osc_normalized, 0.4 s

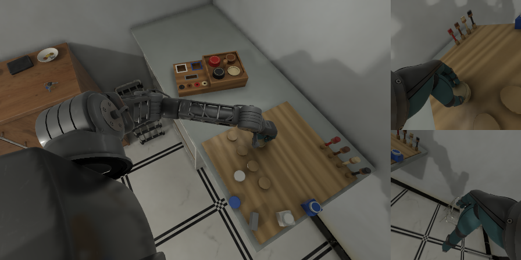R 368 -465 928, 0 0 -100, 100 0 0, 96, tips 15 -12 123, 21 106 124, 4 106 125, -13 107 122. L 540 250 805, 0 0 -100, -100 9 0, 32, tips 15 -22 124, 24 -70 125, 6 -69 125, -10 -40 65. Base. Head 72 64. Camera 179 59 1501, 14 42 -90, 95 -31 0

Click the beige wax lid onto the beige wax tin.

[0.000, 0.000, 0.000, 0.000, 0.000, 0.000, -1.00, 0.000, 0.000, 0.000, 0.000, 0.000, 0.000, 0.000, 0.000, 0.000, 0.000, 0.000, 0.000, -0.006, -0.001, -0.070, -0.002, -0.005, 0.000, 0.28, -0.002, 0.017, 0.002, -0.001, -0.014, 0.003, 0.000, -0.011, 0.000, 0.000, 0.000, 0.000, 0.000, 0.000, 0.000, 0.000, 0.000]
